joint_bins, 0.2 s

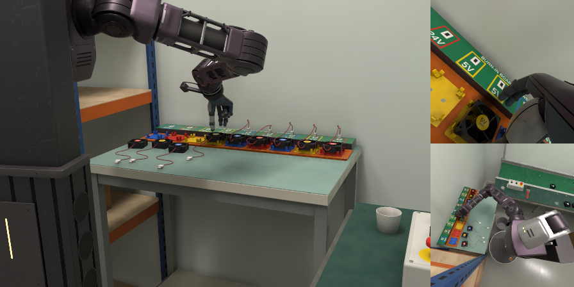R joints 53 59 -75 102 33 -60 69, 521 -273 63, -1 0 -100, 98 -22 0, 62, tips 13 2 105, 20 77 105, 5 77 105, -8 34 56, -18 33 50. Torso joints 702. Base. Camera -884 -584 379, 94 22 -25, 22 -98 -3

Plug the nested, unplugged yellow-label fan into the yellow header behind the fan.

129 129 129 130 129 127 128 197 128 128 128 128 128 128 128 128 128 128 128 128 128 128 128 128 128 128 128
